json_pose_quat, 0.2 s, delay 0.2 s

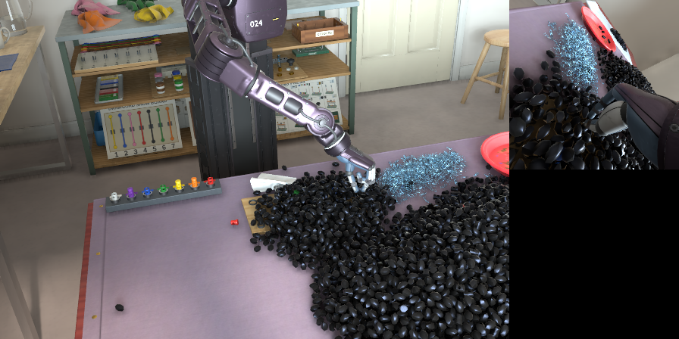R 556 -27 38, 11 -7 -99, 56 83 0, 0, tips 13 31 105, 14 47 105, 5 37 63, -8 34 56, -18 33 50. Base. Camera 1402 -781 733, -76 42 -49, 52 85 -7
{"arm": {"position": [0.556, -0.027, 0.038], "rotation": [0.065, 0.292, 0.954, -0.018], "gripper": 0.000, "thumb": [0.013, 0.031, 0.105], "index": [0.014, 0.047, 0.105], "middle": [0.005, 0.037, 0.063], "ring": [-0.008, 0.034, 0.056], "little": [-0.018, 0.033, 0.050]}, "base": [0.000, 0.000, 0.000]}

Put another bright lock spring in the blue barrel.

{"arm": {"position": [0.555, -0.028, 0.030], "rotation": [0.065, 0.292, 0.954, -0.019], "gripper": 0.018, "thumb": [0.013, 0.016, 0.104], "index": [0.013, 0.060, 0.105], "little": [-0.018, 0.033, 0.051]}}
